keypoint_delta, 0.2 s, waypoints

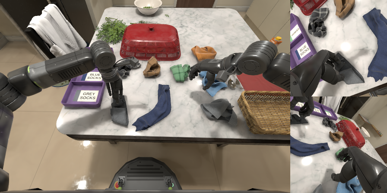R 231 429 356, 0 100 0, -57 0 82, 57, tips 15 11 124, 21 82 125, 4 83 125, -13 83 122, -27 85 109. L -122 494 313, 3 81 -59, 3 -59 -81, 36, tips 15 -22 124, 21 -73 125, 4 -72 125, -13 -73 122, -28 -75 109. Base. Head 0 52. Camera 561, 0 84 55, 100 0 0

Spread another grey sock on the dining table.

R500500500497500503503500496t500500500i500500500m500500500r500500500l500500500 L501488479499526523498515540t500502500i500498500m500498500r501498500l500498500 B500500500 E499499
